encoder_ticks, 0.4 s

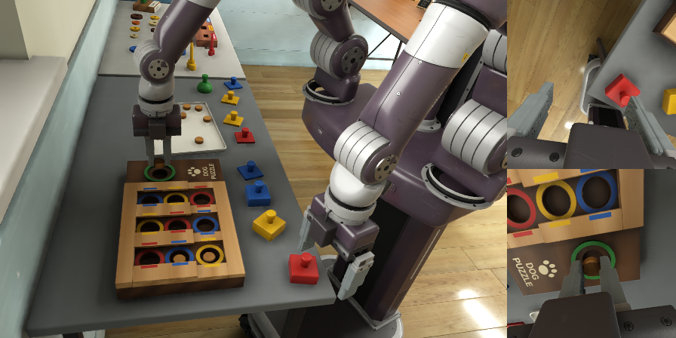R joints 5 34 18 91 0 37 -77, 481 -227 89, -1 0 -100, 95 -32 -1, 23. L joints 0 7 29 119 0 25 1, 347 188 122, 0 0 -100, 0 -100 0, 94. Torso joints 638. Base. Camera 701 445 603, -46 -65 -60, -86 50 12
2107,2437,2257,3086,2049,2466,1175,23,2044,2130,2372,3407,2045,2330,2054,94,638,0,0,2048

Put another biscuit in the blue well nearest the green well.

2013,2534,2225,2971,2057,2514,1263,19,2045,2130,2372,3408,2046,2330,2053,94,638,0,0,2048
